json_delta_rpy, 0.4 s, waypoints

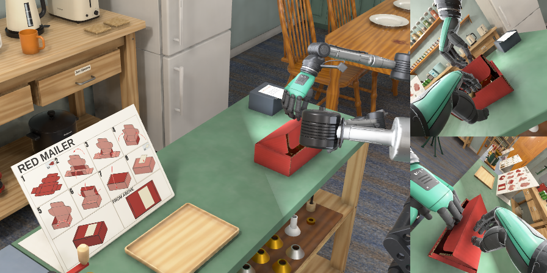R 532 -51 962, 0 0 -100, 14 99 0, 11, tips 16 34 124, 21 59 125, 4 60 125, -12 60 122, -28 62 110. L 437 -33 897, 39 -4 -92, -92 10 -39, 52, tips 15 -13 124, 21 -80 125, 4 -80 125, -12 -81 122, -28 -83 109. Base. Camera -76 1454 1805, 47 -72 -50, -83 -55 1

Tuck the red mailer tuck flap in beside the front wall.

{"right": {"position": {"x": -4.5, "y": 0.0, "z": -5.7}, "rotation": {"roll": 0.0, "pitch": 0.1, "yaw": 0.0}, "grip": 0.12, "thumb": {"thumb_x": 0.1, "thumb_y": -0.2, "thumb_z": 0.0}, "index": {"index_x": 0.1, "index_y": 0.8, "index_z": -0.4}, "ring": {"ring_x": 0.0, "ring_y": -0.1, "ring_z": 0.0}, "little": {"little_x": -0.1, "little_y": -0.1, "little_z": 0.0}}, "left": {"position": {"x": -0.2, "y": 0.3, "z": -5.1}, "rotation": {"roll": -0.7, "pitch": -5.6, "yaw": 0.0}, "grip": 0.56, "thumb": {"thumb_x": 0.1, "thumb_y": 0.1, "thumb_z": 0.0}, "index": {"index_x": -0.7, "index_y": 0.0, "index_z": 0.0}, "middle": {"middle_x": -0.5, "middle_y": -3.5, "middle_z": 0.0}, "ring": {"ring_x": -0.1, "ring_y": -0.1, "ring_z": 0.0}, "little": {"little_x": 0.0, "little_y": -0.5, "little_z": 0.0}}, "base": {"forward": 0.0, "left": 0.1, "turn_left": 0.0}}
